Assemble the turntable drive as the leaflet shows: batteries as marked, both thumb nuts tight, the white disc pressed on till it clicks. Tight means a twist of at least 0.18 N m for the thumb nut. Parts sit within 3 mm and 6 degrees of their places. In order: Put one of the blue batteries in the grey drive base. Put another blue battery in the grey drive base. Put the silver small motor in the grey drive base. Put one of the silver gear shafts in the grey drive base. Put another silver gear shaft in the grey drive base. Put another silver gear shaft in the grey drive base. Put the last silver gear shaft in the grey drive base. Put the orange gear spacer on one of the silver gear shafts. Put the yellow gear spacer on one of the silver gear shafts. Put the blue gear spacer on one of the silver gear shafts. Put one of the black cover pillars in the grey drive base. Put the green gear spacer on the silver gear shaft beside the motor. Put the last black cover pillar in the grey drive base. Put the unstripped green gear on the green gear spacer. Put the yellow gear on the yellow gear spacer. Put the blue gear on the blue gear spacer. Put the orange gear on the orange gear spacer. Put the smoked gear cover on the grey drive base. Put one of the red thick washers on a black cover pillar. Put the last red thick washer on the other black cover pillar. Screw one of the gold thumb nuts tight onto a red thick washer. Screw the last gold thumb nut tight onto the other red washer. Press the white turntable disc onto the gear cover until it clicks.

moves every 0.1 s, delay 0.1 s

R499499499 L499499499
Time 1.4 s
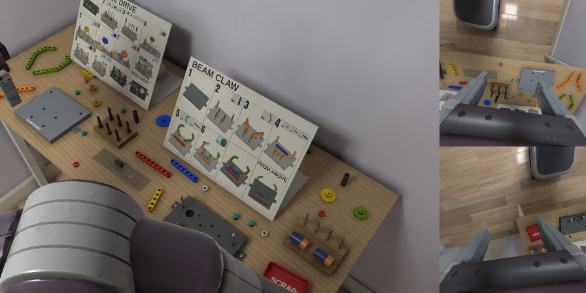C551 R522679284499600500427500568094e476570284 L369676437500600501427499568094e367564395

R499501499 L499501499
R500505499e500506500 L499505499e500506500
R500511500e500512500 L500511500e500512500
R499517500e500518500 L500517500e500518500
R499521499e501521500 L499522500e500521501
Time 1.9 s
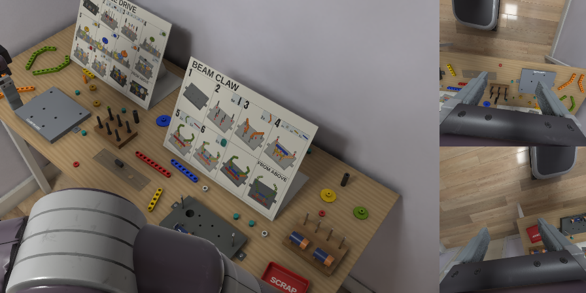C551 R522682284499600500427500568094e476573284 L369680437500600501427499568094e367566396

R499526499e503524500 L499526499e500525503
R499524499e502523500 L499524499e500523501
R499522500e500522500 L500521499e500522500
R500520499e499521500 L499520499e500521499
R500520499e499522500 L499520499e500521500
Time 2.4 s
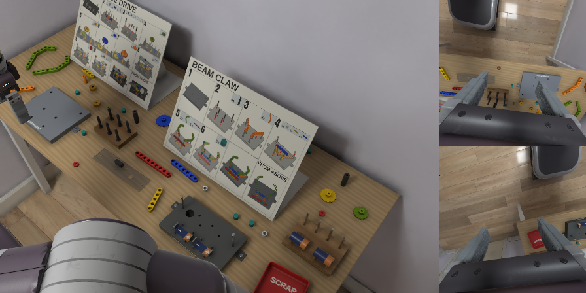C551 R522695284499600500426500568094e477584284 L369693437500600501427499568094e367578396

R499520499e500522500 L499521499e500521500
R499522500e500522500 L500522499e500522500
R499522500e500522500 L500522499e500522500
R500521499e500522500 L499521500e500521500
R499521499e500521500 L499520500e500521500
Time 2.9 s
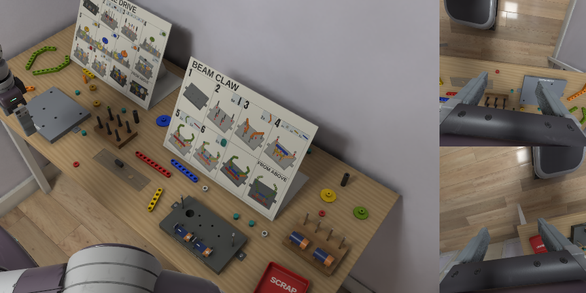C551 R522707284499600500426500568094e477596284 L369704437500600501427499568094e367590396

R499520499e500520500 L499519499e500520499
R499518499e499520500 L500518499e500520499
R500520499e499521500 L499520499e500521500
R500521500e500521500 L499521499e500522500
R499520500e500521500 L499520499e500521500
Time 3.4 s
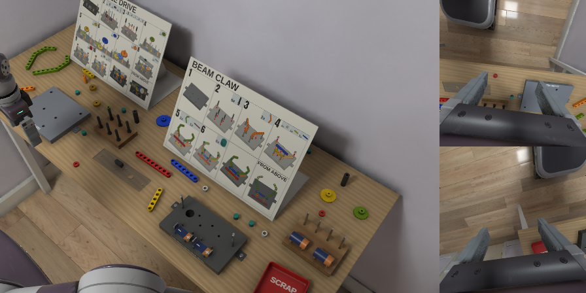C551 R522718284499600500427500568094e476607284 L369715437500600501427499568094e367601396

R499518499e498519500 L500518500e500520499
R500512499e496516500 L500513500e500517496
R499507499 L499507499
hold
hold
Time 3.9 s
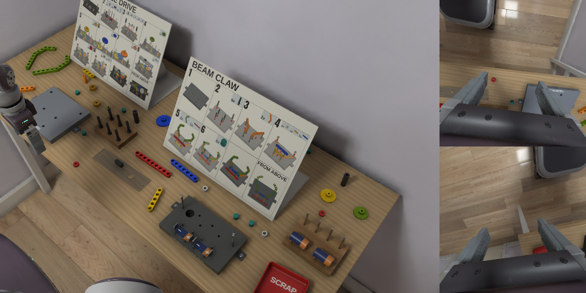C551 R522725284499600500427500568094e476616284 L369722437500600501427499568094e367610395

hold
R500500500 L500500500
hold
B503497501
B511490503
B522480506
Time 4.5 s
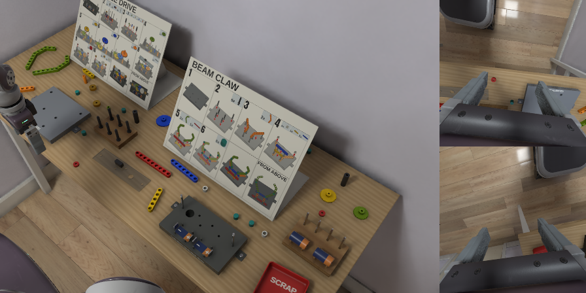C551 R523724285500600500426500568094e476616284 L370722437500600501427500568094e367610395

B532470508
B539464510
B542461511
B541462511
B535468510
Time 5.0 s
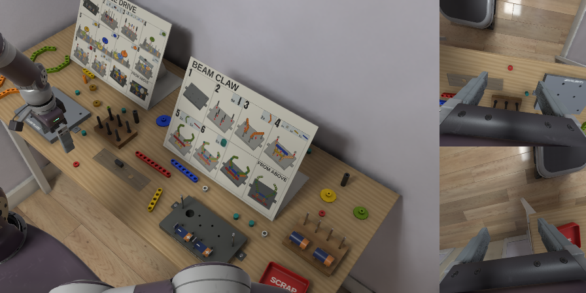C551 R550725291499600500424500565094e500616288 L391722439500600501424499566094e387610397

B527476507
B515486504
hold
hold
hold
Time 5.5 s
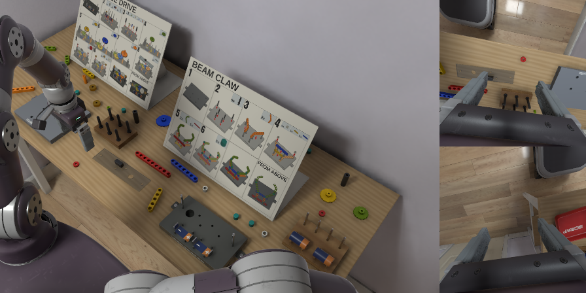C551 R562725295499600500423500564094e515616292 L401722440500600501423499564094e401610398

hold
hold
hold
hold
hold
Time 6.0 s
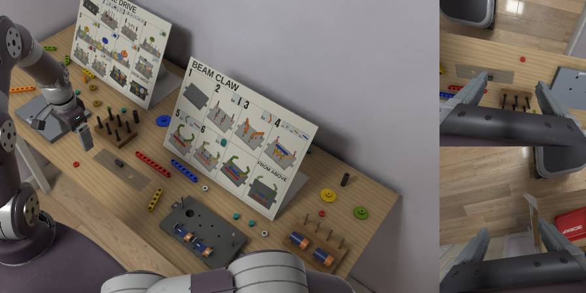C551 R562725295499600500423500564094e515616292 L401722440500600501423499564094e401610398

R499499507500496500460
R498500516500491500460
R498500524500486500466
R497500529500483500500
R497499533501481500500
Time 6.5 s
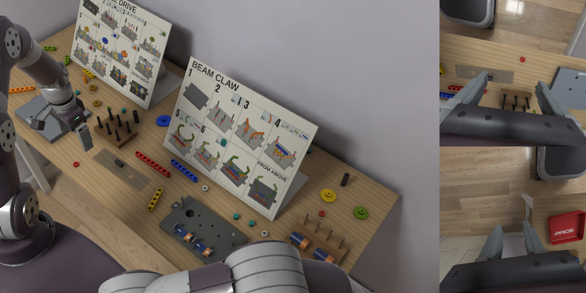C551 R561725303499600499414500552040e515616295 L401722440500600501423499564094e401610398

R497499534501481500500
R497500534501481500500
R496500534501481500500
R496500534501480500500
R496500534501480500500
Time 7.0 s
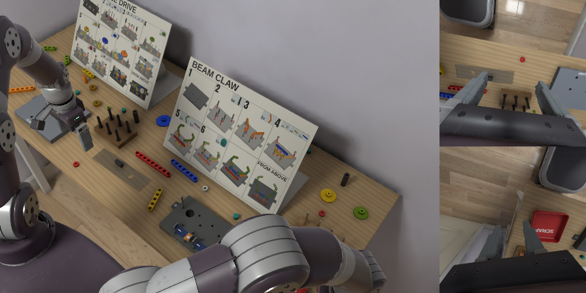C551 R560725321500600499402500519040e515617304 L401722440500600501423499564094e401610398

R496500534501481500500
R497500534501481500500
R497500533501481500500
R496500534501481500500
R496499534501481500500
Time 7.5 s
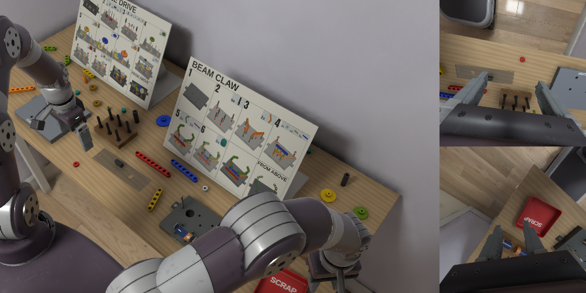C551 R558725339500600499401500484040e515619313 L401722440500600501423499564094e401610398

R497499533501481500500
R497500533501480500500
R497500534501481500500
R497500534501481500500
R497500534501481500500
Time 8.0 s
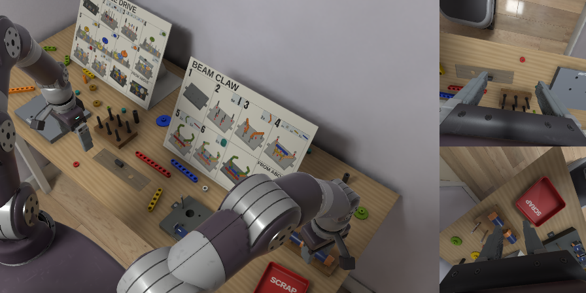C551 R557725357500600499413499451040e515623323 L401722440500600501423499564094e401610398

R497500533501481500500
R497502532501481499500
R497512528501484499500
R498524522501487500500
R499528512
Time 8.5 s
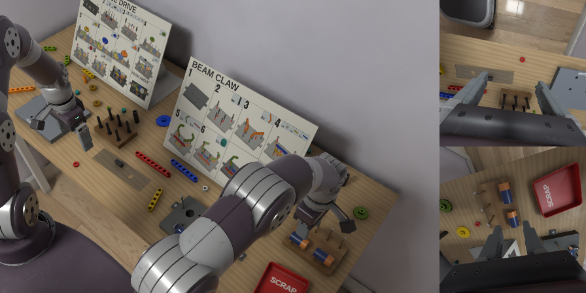C551 R555729374500600500433500426040e516630333 L401722440500600501423499564094e401610398

R500525503501498500500
R500515499
R500505498
hold
hold
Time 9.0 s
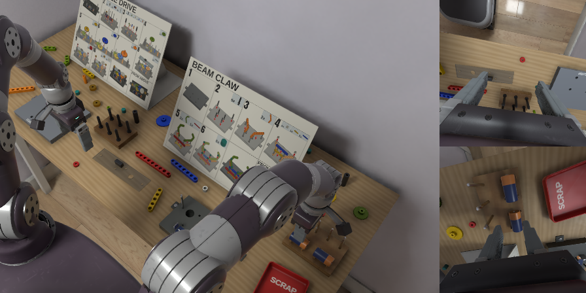C551 R555738376500600500436500423040e518637336 L401722440500600501423499564094e401610398

hold
hold
hold
R500498498
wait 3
R497507498
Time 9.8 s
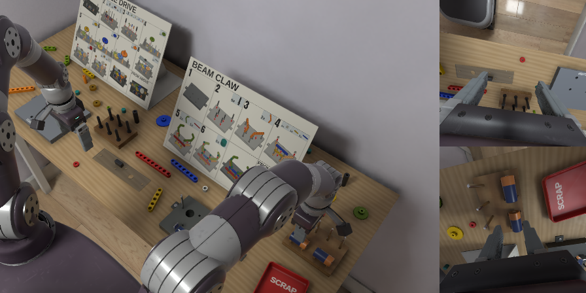C551 R555737375500600500436500423040e518637336 L401722440500600501423499564094e401610398

R494515496500499500496
R495519496
R498518498
R499516499
R500512499
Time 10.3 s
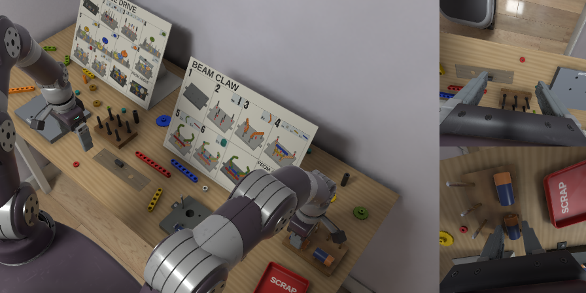C551 R553746374500600500437500422036e518641337 L401722440500600501423499564094e401610398

R500507499
R500502499
hold
R499499499500500500464
hold
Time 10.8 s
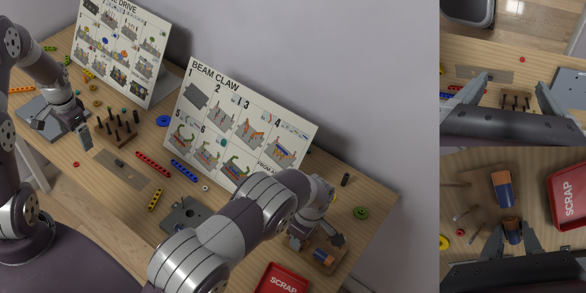C551 R553748374500600500437500422036e519643338 L401722440500600501423499564094e401610398

hold
hold
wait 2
R500488499
R500475499
R499461499
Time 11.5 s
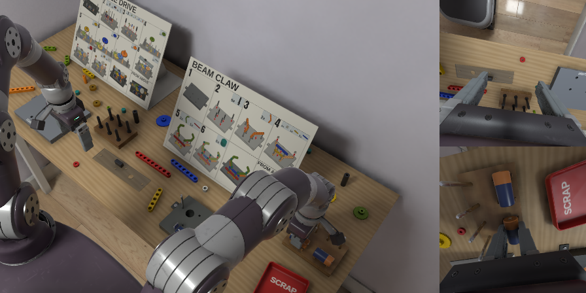C551 R554746375500600500437500422025e519642338 L401722440500600501423499564094e401610398

R496453499
R484453501
R471459502
R458473503
R450487503
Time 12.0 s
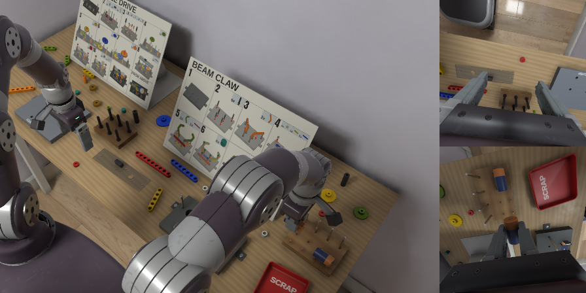C551 R545724375501600501437501422025e511626333 L401722440500600501423499564094e401610398

R447497503
R446499504
R444499504
R444499504
R445499504e472496498 Le500500501
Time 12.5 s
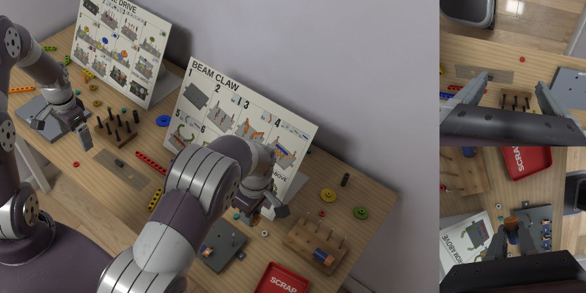C551 R518723378501600500437501422025e496618332 L401722440500600501423499564094e401610398

R445499504
R445499503
R446501503
R448507503
R452514503
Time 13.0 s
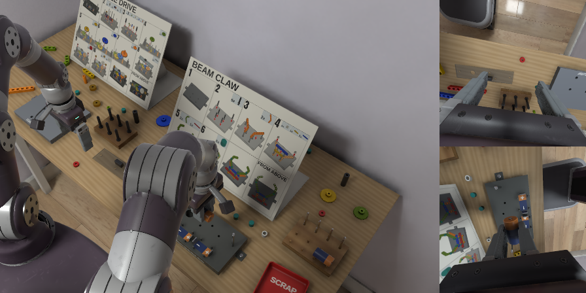C551 R489723380501600500437501422025e482616332 L401722440500600501423499564094e401610398

R468528502
R484539501
R495537499
R499527499501501500500
R500514499
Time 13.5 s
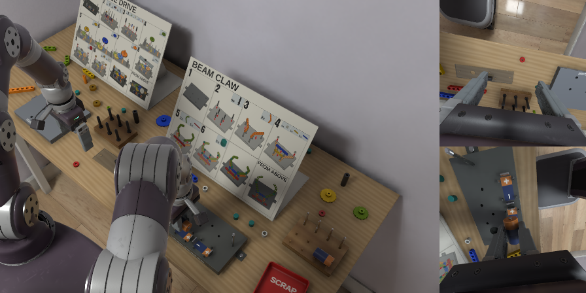C551 R478739381500600500437500422025e476624339 L401722440500600501423499564094e401610398

hold
hold
hold
hold
R501500497
R502501495
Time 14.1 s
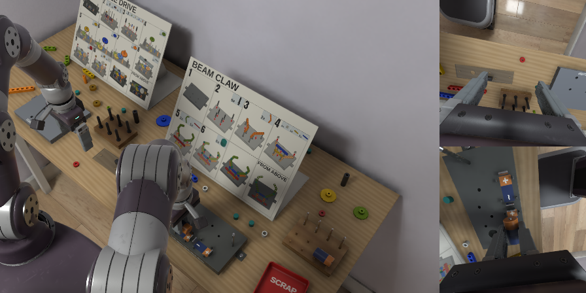C551 R478741381500600500436500423025e476627341 L401722440500600501423499564094e401610398

R502503496
R501504497500499500500
R500505498
R500505499500500500500
R500505499
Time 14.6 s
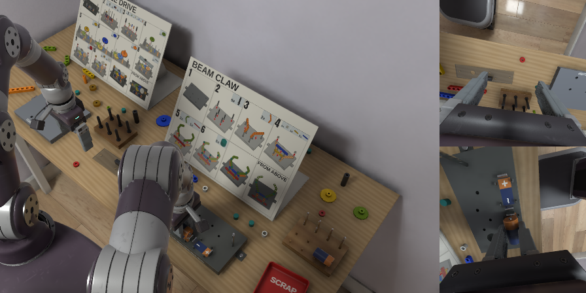C551 R478744380500600500437500422025e476628341 L401722440500600501423499564094e401610398

R500504499
R500504500
R500504500
R500505499
R500505498
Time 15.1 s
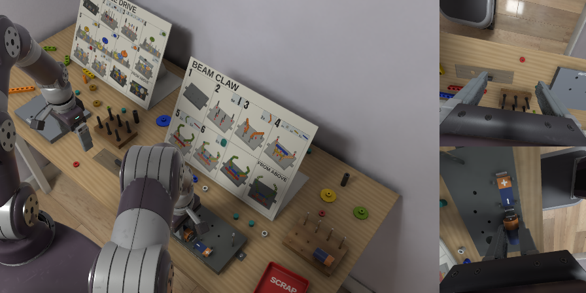C551 R478747380500600500437500423025e476630343 L401722440500600501423499564094e401610398

hold
R500499499
hold
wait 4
R500499499500500500514
R500499499500500500508
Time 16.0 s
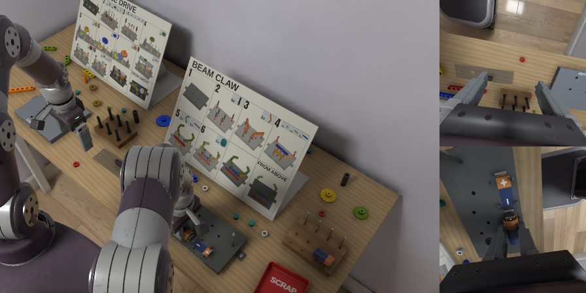C551 R478747380500600500437500423025e476631343 L401722440500600501423499564094e401610398

hold
hold
R500498499
R500489498
R501476498
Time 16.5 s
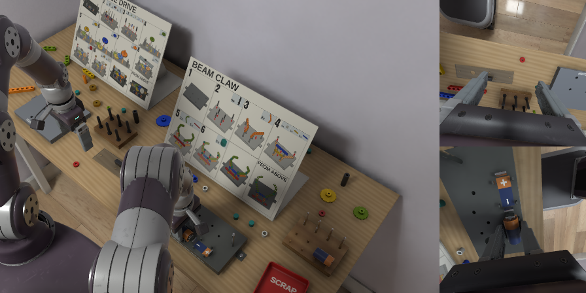C551 R478747380500600500437500423033e476631343 L401722440500600501423499564094e401610398

R504462498
R510454497500500500507
R524458494
R540469492
R551483490
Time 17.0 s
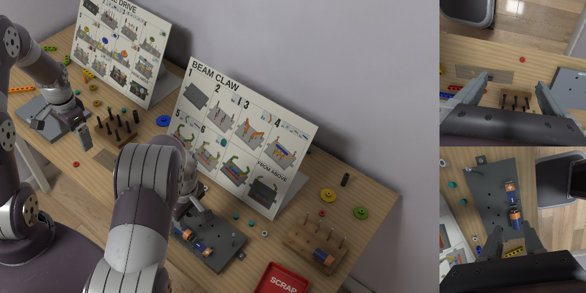C551 R483729379500600501437501423040e478618334 L401722440500600501423500564094e401610398

R555494488
R556499488
R557500488
R557500488
R557500487
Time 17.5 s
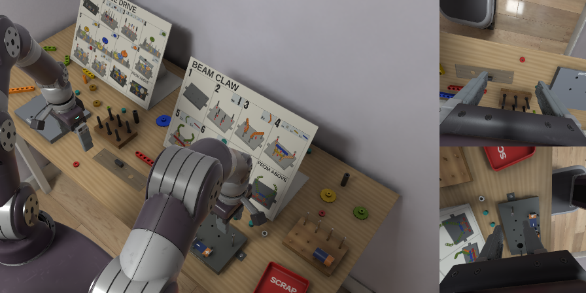C551 R511725374499600500437500423040e492617330 L401722440500600501423500564094e401610398

R558499487
R557499488
R557500488
R558500488
R557500488
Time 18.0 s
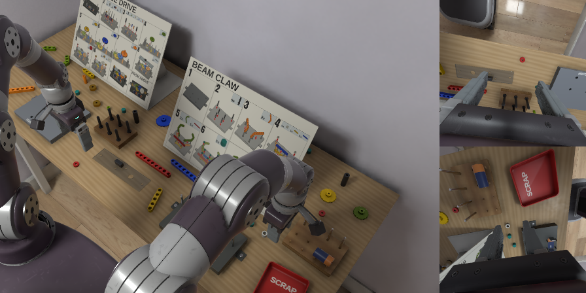C551 R540725368499600500437499423040e507621329 L401722440500600501423499564094e401610398

R556501488
R547512490
R537524492
R521529495
R508526497
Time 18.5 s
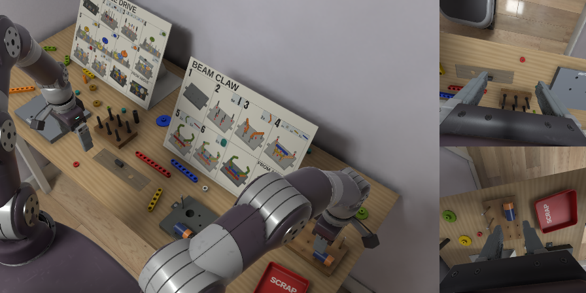C551 R566730364499600500437499423040e522632328 L401722440500600501423499564094e401610398

R501515498
R500506499
hold
hold
R499508499
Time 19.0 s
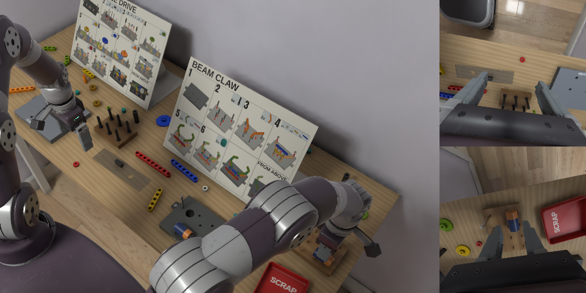C551 R568737363500600500437500423040e525637330 L401722440500600501423499564094e401610398

R499516499500500500497
R499520499
R500519500
R500516499
R500512499
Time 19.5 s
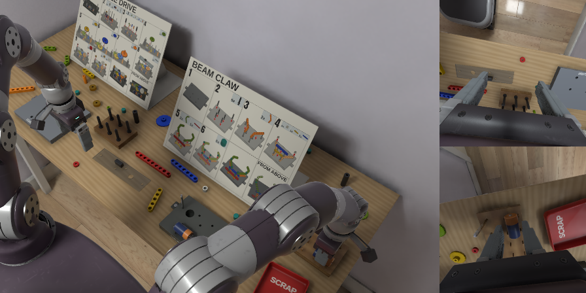C551 R568745363500600500437500423037e526642331 L401722440500600501423499564094e401610398

R500507499
hold
hold
R499498499500501499463
hold
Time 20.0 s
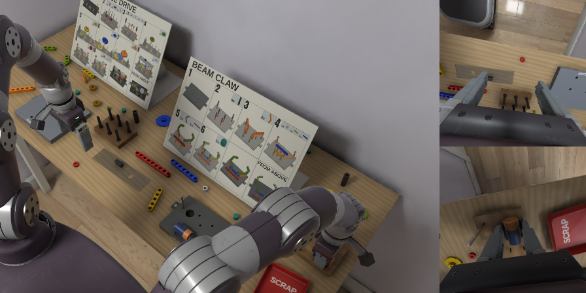C551 R568749363500600500437500423037e527645331 L401722440500600501423499564094e401610398

R500499500500500500500
hold
hold
hold
R500488499
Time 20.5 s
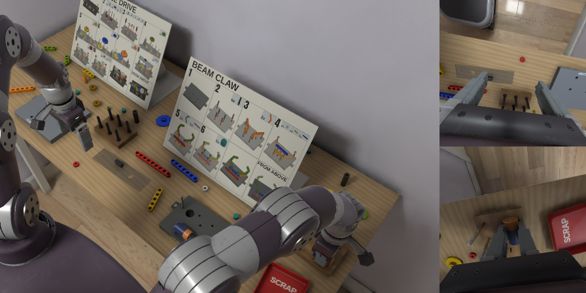C551 R568748363500600500436500423025e527644332 L401722440500600501423499564094e401610398

R499475499
R498461499
R495453499
R484453500
R471460502
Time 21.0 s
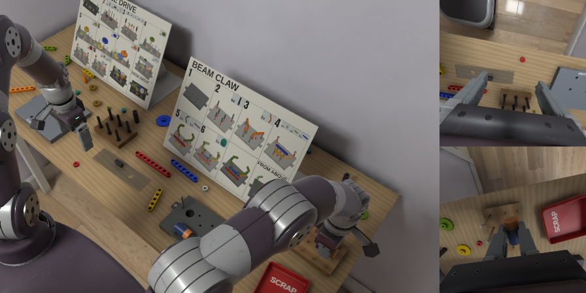C551 R567734363501600500436501423025e523634329 L401722440500600501423499564094e401610398

R458475503
R450488503
R445496503
R444498504
R445499504e470490498 Le500500501
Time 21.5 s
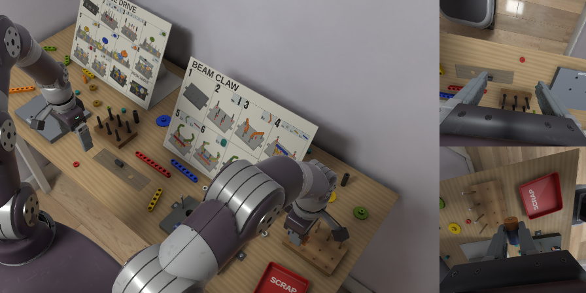C551 R546723365501600500436501423025e509620327 L401722440500600501423499564094e401610398

R445500503
R445500503
R445500503
R444500503
R444500504
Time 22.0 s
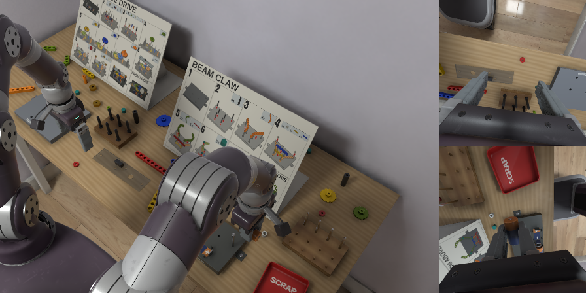C551 R517723367501600500436501423025e493615326 L401722440500600501423499564094e401610398

R446505503
R452514503
R467529502
R483540500
R494537499501499501500
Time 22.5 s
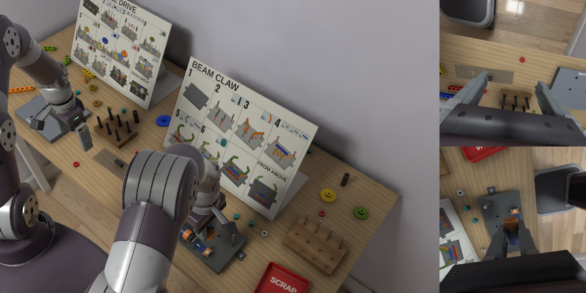C551 R493729369501600499436500423025e482616329 L401722440500600501423499564094e401610398

R499527499
R500514499
hold
hold
hold
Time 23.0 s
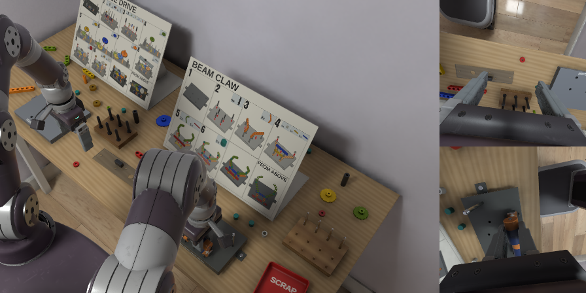C551 R491741369500600500437500422025e483623335 L401722440500600501423499564094e401610398

hold
R500501499
R500503498
R500505498
R500505499500500500500
R500504499
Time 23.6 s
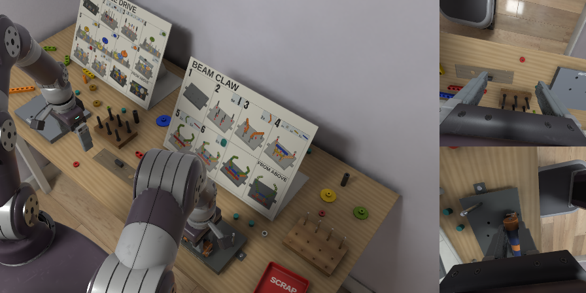C551 R491743369500600500437500422025e483624336 L401722440500600501423499564094e401610398

R500504499
R500504499
R500504499
R500504499
R500504499
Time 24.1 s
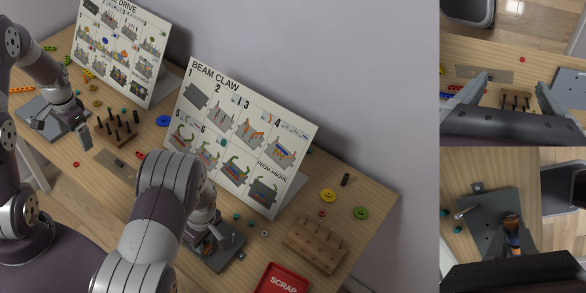C551 R491745369500600500437500422025e484626337 L401722440500600501423499564094e401610398

R500505499
R500504499
R500502499
hold
hold
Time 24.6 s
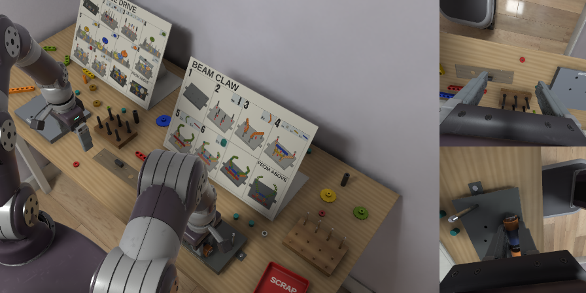C551 R491747369500600500437500422025e484628338 L401722440500600501423499564094e401610398

R500499499
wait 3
R500500499500500500514
R500499499500500500508
R500489498
R500475498
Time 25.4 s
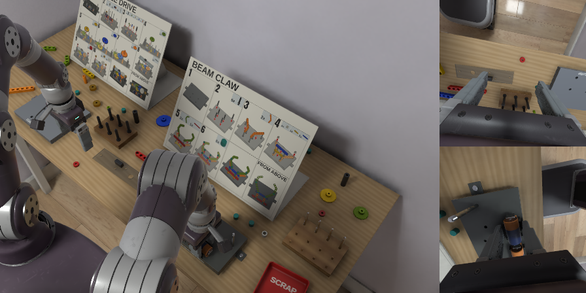C551 R491747369500600499437500422033e484628339 L401722440500600501423500564094e401610398

R501460497500502500500
R503452495499504500500
R508457488499509500500
R513469481499514500500
R516483478499518500500
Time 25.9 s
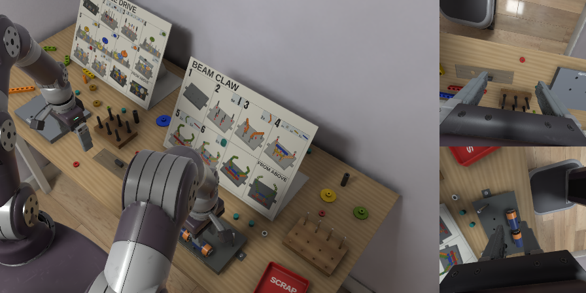C551 R493727366501600500430500429033e482615328 L401722440500600500423500564094e401610398

R517493477499519500500
R517498476500519500500
R517499476500519500500
R517499476499519499500e508493492 Le500500499
R517498476499519499500e509491495 Le500500498
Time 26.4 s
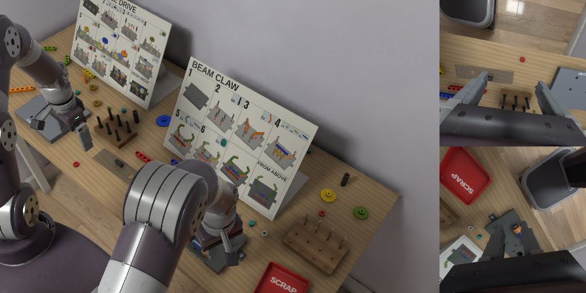C551 R502724355500600500410500456033e485610319 L401722440500600500423500564094e401610398

R517498477500519500500e509493493
R517498477500519500500e508494492 Le500500499
R517498477500519499500e508494493 Le500500498
R516499476499520499500e509494493 Le500500498
R517499477499520500500
